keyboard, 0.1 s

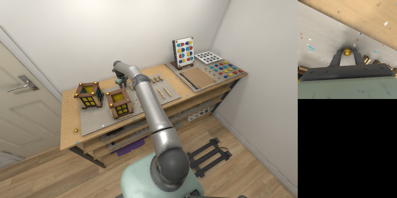R -230 699 735, 0 100 0, 57 0 82, 37. Base. Camera 727, 0 76 65, 100 0 0

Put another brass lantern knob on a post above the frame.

-
